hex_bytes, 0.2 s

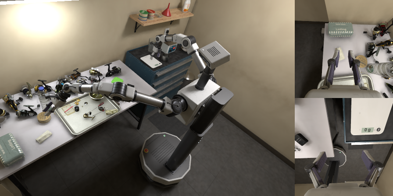R 276 941 1540, 0 100 0, 71 0 70, 96. L -449 951 701, -60 68 -41, -63 -8 78, 26. Camera 1940, 15 70 70, 98 -21 0

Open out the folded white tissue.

8017FA7FA8008008000007F07FF807800800800BA8
